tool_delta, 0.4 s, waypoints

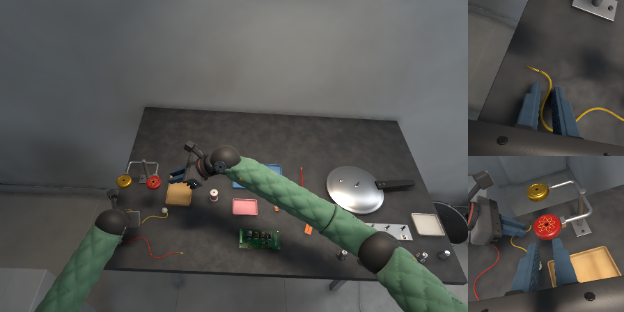R -155 834 580, -80 59 9, 11 0 99, 18. L -312 979 513, -5 82 57, 100 0 9, 16. Camera 995, 4 78 63, 100 -5 0

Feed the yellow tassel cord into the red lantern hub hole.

R500500500499500499500 L499500502499501500497
